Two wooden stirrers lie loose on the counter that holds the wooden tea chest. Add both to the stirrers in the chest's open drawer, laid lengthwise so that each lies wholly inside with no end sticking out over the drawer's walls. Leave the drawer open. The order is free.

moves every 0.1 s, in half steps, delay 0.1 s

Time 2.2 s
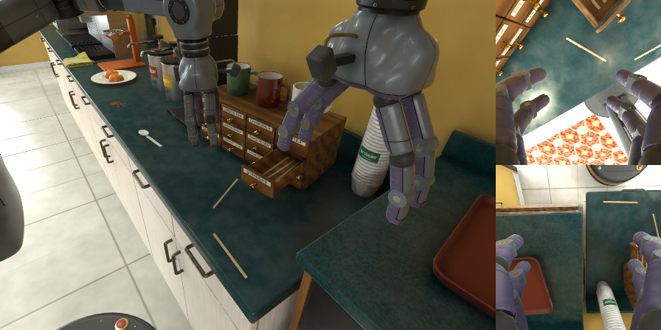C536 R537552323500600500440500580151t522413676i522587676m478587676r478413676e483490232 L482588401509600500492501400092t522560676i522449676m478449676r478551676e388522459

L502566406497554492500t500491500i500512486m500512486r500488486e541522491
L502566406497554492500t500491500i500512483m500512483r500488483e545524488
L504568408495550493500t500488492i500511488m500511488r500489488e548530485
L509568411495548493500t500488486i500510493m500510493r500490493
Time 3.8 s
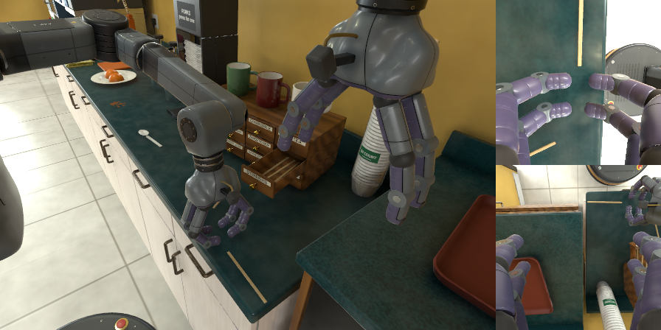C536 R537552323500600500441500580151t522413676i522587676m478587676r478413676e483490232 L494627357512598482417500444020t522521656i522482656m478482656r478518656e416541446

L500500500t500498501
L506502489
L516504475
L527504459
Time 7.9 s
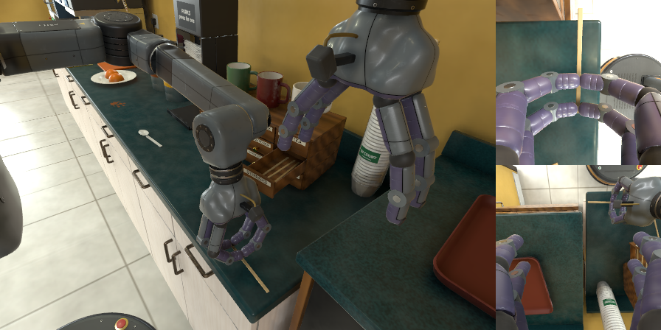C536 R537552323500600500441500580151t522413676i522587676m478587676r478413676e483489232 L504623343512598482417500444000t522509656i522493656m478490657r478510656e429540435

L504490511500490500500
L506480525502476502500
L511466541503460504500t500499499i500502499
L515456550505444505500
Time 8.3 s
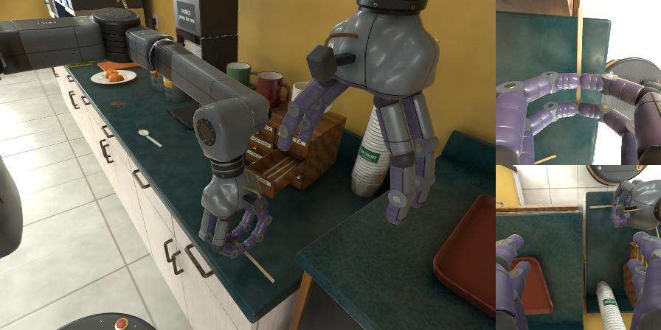C536 R537552323500600500440500580151t522413676i522587676m478587676r478413676e483489232 L505619348514598486428500430000t522509656i522493656m478490657r478510656e427537436

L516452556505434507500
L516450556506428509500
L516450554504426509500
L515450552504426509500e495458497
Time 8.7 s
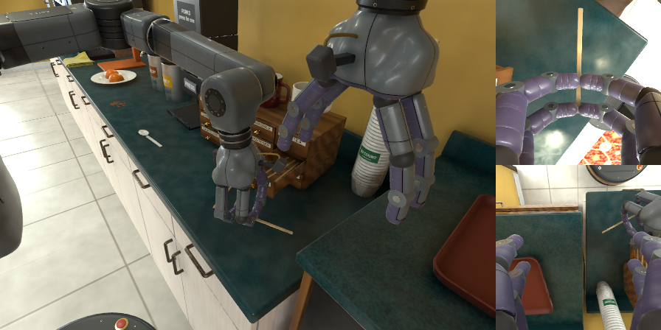C536 R537552323500600500441500580151t522413676i522587676m478587676r478413676e483489232 L508609359513599495467499405000t522509656i522493656m478490657r478510656e426531437

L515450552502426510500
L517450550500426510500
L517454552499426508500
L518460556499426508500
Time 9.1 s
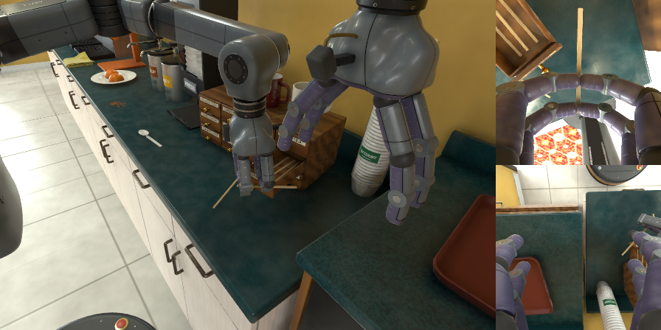C536 R537552323500600500440500580151t522413676i522587676m478587676r478413676e483489232 L511598371507600501524499403000t522509656i522493656m478490657r478510656e425524437

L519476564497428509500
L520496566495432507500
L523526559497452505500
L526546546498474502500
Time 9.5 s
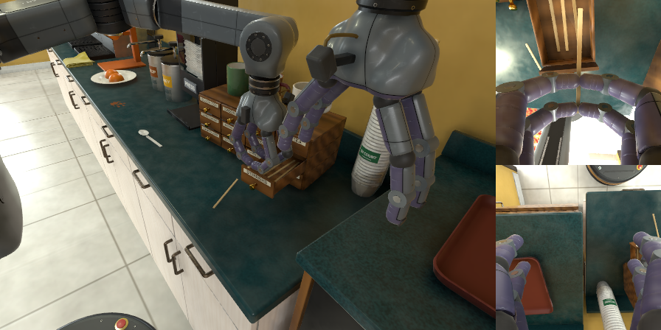C536 R537552323500600500441500580151t522413676i522587676m478587676r478413676e483489232 L515595384501600500569500428000t522509656i522493656m478490657r478510656e424522438

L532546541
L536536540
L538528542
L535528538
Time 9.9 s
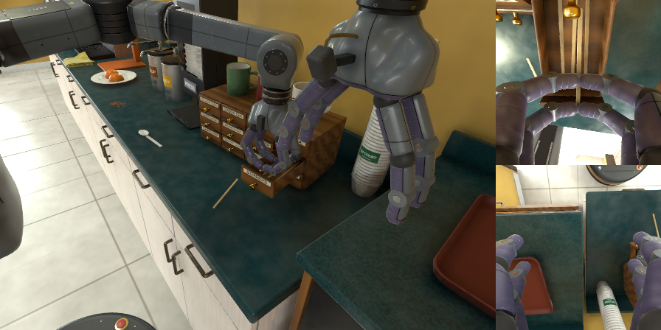C536 R537552323500600500440500580151t522413676i522587676m478587676r478413676e483489232 L523604393500600500574500433000t522509656i522493656m478490657r478510656e426528437

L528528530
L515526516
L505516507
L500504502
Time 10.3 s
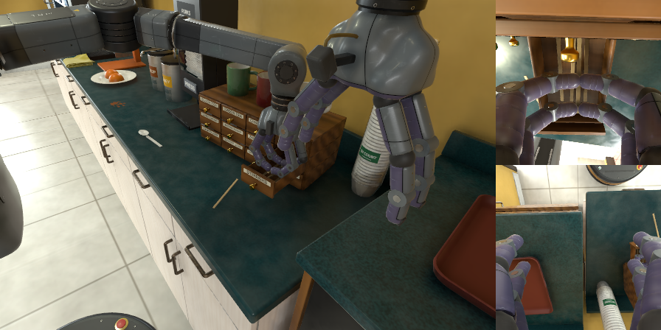C536 R537552323500600500440500580151t522413676i522587676m478587676r478413676e483489232 L528610399500600500574500433000t522509656i522493656m478490657r478510656e428532435

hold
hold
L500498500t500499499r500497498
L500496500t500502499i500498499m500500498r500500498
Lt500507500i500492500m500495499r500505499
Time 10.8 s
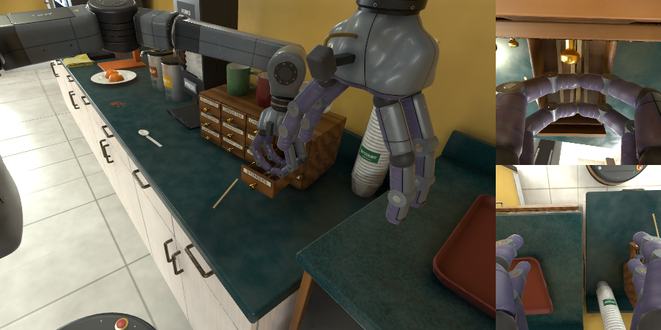C536 R537552323500600500440500580151t522413676i522587676m478587676r478413676e483489232 L528610399500600500574500433000t522509656i522493656m478490657r478510656e428532435

Lt500510501i500488501m500492500r500508500
Lt500508501m500492501r500508501
Lt500504500i500494500
hold
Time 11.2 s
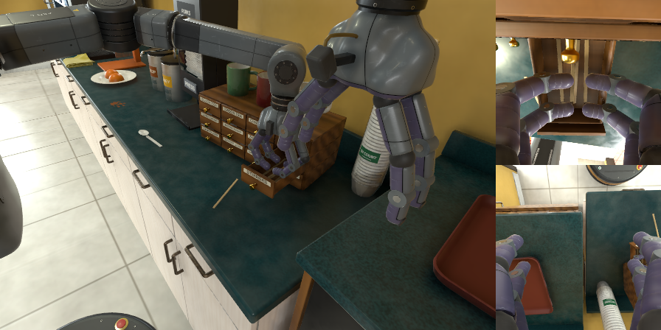C536 R537552323500600500440500580151t522413676i522587676m478587676r478413676e483489232 L528609399500600500574500433016t522518656i522483656m478484656r478516656e428532435

Lt500499500
hold
L489492494502498500500
L475480484506496497500i500501500
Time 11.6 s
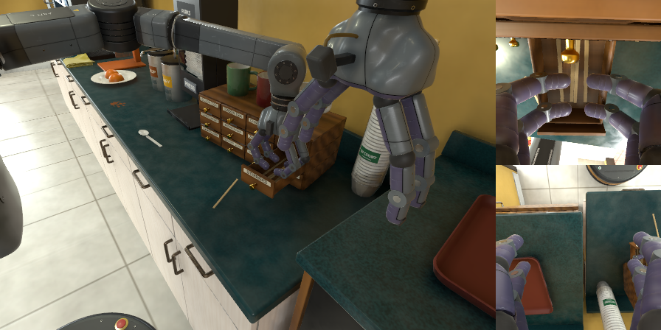C536 R537552323500600500441500580151t522413676i522587676m478587676r478413676e483489232 L527609399500600500574500433019t522519656i522481656m478482656r478518656e428532435

L452466472510492490500e472456523
L430456460516488487500e460440527
L410466459520486484500
L396486464524482484500
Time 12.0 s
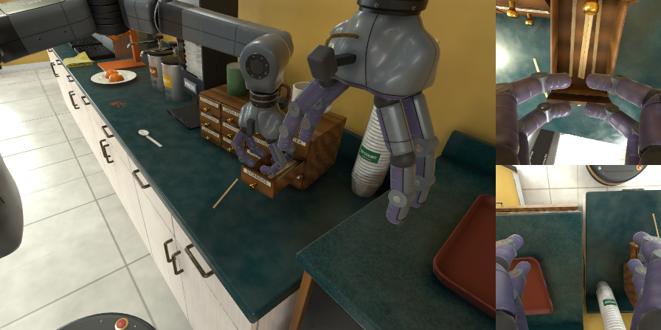C536 R537552323500600500440500580151t522413676i522587676m478587676r478413676e483489232 L516602392508599510579500438018t522518656i522482656m478482656r478518656e422523439

L395518472527480483500
L408556484529480483500
L430584496528482485500
L456594504523486490500
